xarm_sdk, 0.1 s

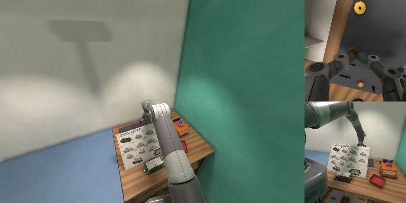R 759 77 98, 0 0 -100, 83 55 0, 2, tips 0 -13 176, 30 104 172, 0 13 178, -30 103 172. Base. Camera 28 143 906, 82 -13 -56, -15 -99 0
arm.set_servo_cartesian([759.4, 77.0, 97.9, -179.9, 0.2, 123.5])
arm.set_gripper_position(13)
arm.move_thumb(0.0, -12.8, 175.9)
arm.move_index(30.3, 103.6, 172.1)
arm.move_middle(0.0, 12.9, 178.2)
arm.move_ring(-30.3, 103.2, 172.5)
base.move(0.0, 0.0, 0.0)

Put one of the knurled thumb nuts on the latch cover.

arm.set_servo_cartesian([759.2, 77.0, 97.6, -179.8, 0.1, 123.5])
arm.set_gripper_position(0)
arm.move_thumb(0.0, 0.8, 169.5)
arm.move_index(30.3, 97.8, 175.6)
arm.move_middle(0.0, -9.5, 167.5)
arm.move_ring(-30.3, 97.4, 175.0)
